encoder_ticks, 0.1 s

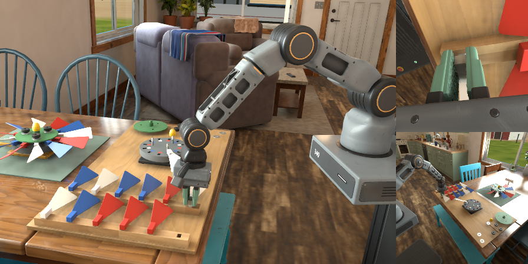R joints -9 57 82 3 40 113, 587 90 817, 2 4 -100, 96 -29 1, 13. Torso joints 530. Base. Camera 691 998 1353, -12 -93 -35, -99 11 4
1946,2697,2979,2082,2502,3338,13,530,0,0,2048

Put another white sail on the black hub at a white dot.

1946,2665,2991,2079,2523,3341,0,530,0,0,2048
